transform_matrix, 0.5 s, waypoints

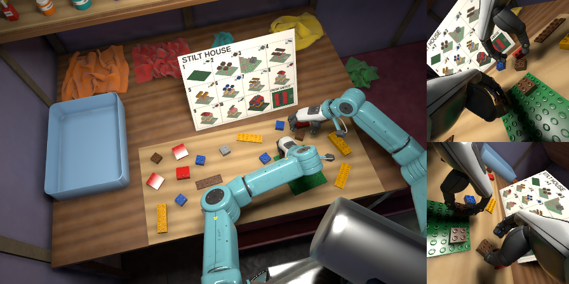R 613 -147 850, 0 0 -100, 53 85 0, 47, tips 15 15 124, 24 77 125, 6 77 125. L 532 -62 827, -1 0 -100, -99 -17 1, 25, tips 15 -26 124, 24 -66 125, 7 -67 125. Base. Camera 114 217 1851, 46 -4 -89, -20 -98 -7
right matrix: -0.848 0.530 0.000 0.613 0.530 0.848 -0.004 -0.147 -0.002 -0.003 -1.000 0.850; gripper: 0.047; thumb: 0.015 0.015 0.124; index: 0.024 0.077 0.125; middle: 0.006 0.077 0.125
left matrix: 0.169 -0.986 -0.007 0.532 -0.986 -0.169 0.001 -0.062 -0.003 0.007 -1.000 0.827; gripper: 0.025; thumb: 0.015 -0.026 0.124; index: 0.024 -0.066 0.125; middle: 0.007 -0.067 0.125
base: 0.000 0.000 0.000

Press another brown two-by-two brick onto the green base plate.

right matrix: -0.829 0.559 0.000 0.614 0.559 0.829 -0.004 -0.146 -0.002 -0.003 -1.000 0.838
left matrix: 0.195 -0.981 0.001 0.531 -0.981 -0.195 -0.001 -0.064 0.001 -0.001 -1.000 0.822; gripper: 0.010; thumb: 0.019 -0.062 0.108; index: 0.021 -0.047 0.118; middle: 0.006 -0.049 0.117
